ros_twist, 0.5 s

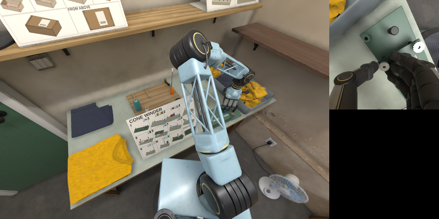R 644 -205 861, -2 0 -100, -100 9 2, 27, tips 0 -25 176, 30 21 177, 0 25 179, -30 20 177. Base. Camera 13 210 1595, 59 5 -81, 9 -100 0

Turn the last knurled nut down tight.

twist: {linear: {x: 0.000, y: 0.003, z: 0.003}, angular: {x: 0.01, y: 0.00, z: 0.82}}
gripper: {position: 0.029}
thumb: {thumb_x: 0.000, thumb_y: 0.000, thumb_z: 0.000}
index: {index_x: 0.000, index_y: 0.005, index_z: 0.002}
middle: {middle_x: 0.000, middle_y: 0.000, middle_z: 0.000}
ring: {ring_x: 0.000, ring_y: 0.006, ring_z: 0.002}
cmd_vel: {linear: {x: 0.000, y: 0.000}, angular: {z: 0.000}}
